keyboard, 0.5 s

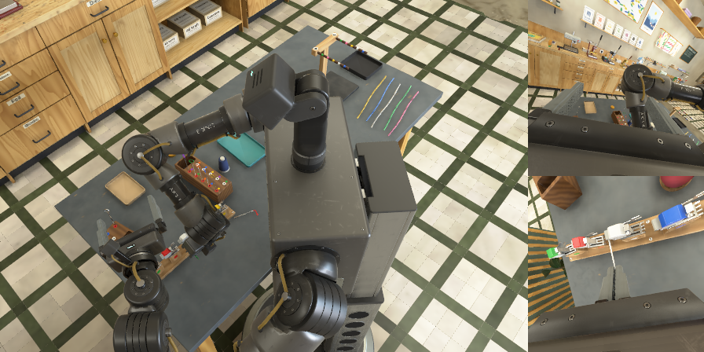R -266 1215 612, -41 91 3, 65 27 71, 2. L -334 803 502, -38 7 92, 90 -17 39, 110. Base. Camera 1292, -3 80 60, 100 4 0

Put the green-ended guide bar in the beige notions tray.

R> d7 r55 s5 q2 l1 x2
